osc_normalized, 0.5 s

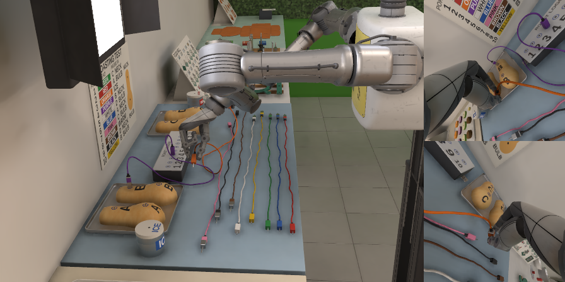R 542 -554 92, 0 -39 -92, 100 -7 3, 1, tips 17 38 134, 17 62 135, 7 49 68, -11 46 60. L 598 33 149, -1 36 -93, -100 0 1, 1, tips 17 -38 134, 18 -63 136, 7 -49 67, -12 -47 60. Base. Camera 359 1365 801, 12 -90 -41, -99 -11 -5

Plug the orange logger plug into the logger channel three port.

[-0.089, 0.215, 0.123, 0.502, -0.047, -0.046, 1.00, 0.007, 0.014, -0.004, 0.003, -0.011, -0.004, 0.000, 0.000, 0.000, 0.000, 0.000, 0.000, 0.184, -0.412, 0.200, -0.561, -0.007, -0.008, 1.00, 0.001, -0.036, -0.016, 0.009, 0.039, -0.018, 0.000, 0.000, 0.000, 0.000, 0.000, 0.000, 0.000, 0.000, 0.000]
